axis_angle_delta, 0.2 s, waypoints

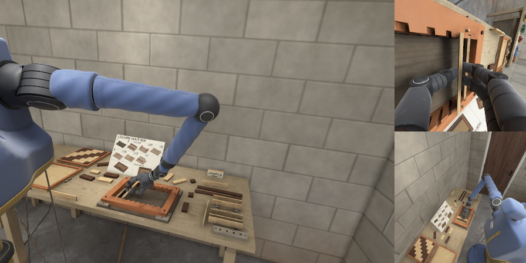R 397 -448 65, 26 71 -65, 26 60 76, 1, tips 0 -13 176, 15 10 178, -15 11 178. Base. Camera -637 -641 790, 94 -18 -29, -16 -98 9

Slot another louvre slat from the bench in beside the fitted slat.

position: 0.0 0.1 -0.1; rotation: 0.31 -0.71 -0.63 0.5; gripper: 0.0; thumb: 0.0 1.6 -0.7; index: 0.0 -1.4 -0.6; middle: 0.0 -1.2 -0.5
base: 0.0 0.0 0.0
